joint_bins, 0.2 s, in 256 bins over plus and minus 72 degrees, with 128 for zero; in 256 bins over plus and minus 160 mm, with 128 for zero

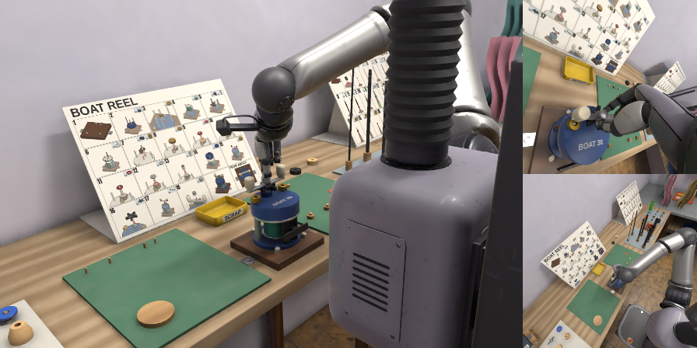R joints 155 38 46 131 -85 -80 114, 408 -129 134, 0 0 -100, 77 -63 0, 6, tips 12 25 105, 13 51 106, 6 37 62, -8 34 56. Torso joints 598. Base. Camera -158 409 429, 69 -64 -35, -69 -72 -5

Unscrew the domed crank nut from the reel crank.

128 134 129 131 123 131 118 0 129 135 125 129 122 126 128 128 126 128 128 126 127 128 128 128
